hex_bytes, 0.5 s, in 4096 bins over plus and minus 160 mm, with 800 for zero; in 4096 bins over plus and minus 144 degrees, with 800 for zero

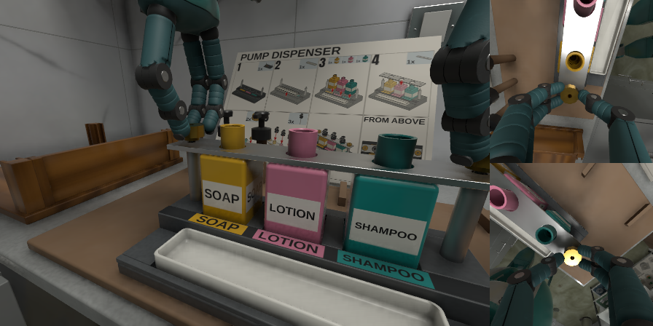R 156 27 141, -1 100 0, 94 1 35, 19, tips 0 -19 145, 12 17 146, -12 18 146. L -57 28 236, 1 100 -1, -32 -1 -95, 19, tips 0 18 145, 12 -18 146, -12 -19 146. Base. Head 4 17. Camera 165, 0 30 95, 100 0 0

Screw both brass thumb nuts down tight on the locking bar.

7FD7FD7D98028007BFF4680077B82F80086081C80084F8138058017DC8028017BAF4B80085D8238007CA80D80079F81D800800800800800
